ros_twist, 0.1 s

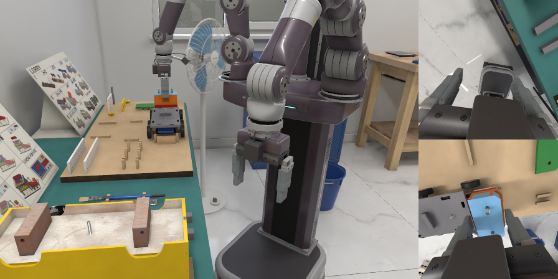R 152 -475 139, 0 0 -100, -71 -71 0, 62. L 524 183 125, 0 0 -100, 0 -100 0, 94. Base. Camera 1049 458 483, -72 -57 -40, -62 79 1

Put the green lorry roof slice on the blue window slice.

right_twist: {linear: {x: -0.006, y: -0.015, z: 0.175}, angular: {x: 0.00, y: 0.00, z: 0.00}}
right_gripper: {position: 0.062}
left_twist: {linear: {x: 0.000, y: 0.000, z: 0.000}, angular: {x: 0.00, y: 0.00, z: 0.00}}
left_gripper: {position: 0.094}
cmd_vel: {linear: {x: 0.000, y: 0.000}, angular: {z: 0.00}}
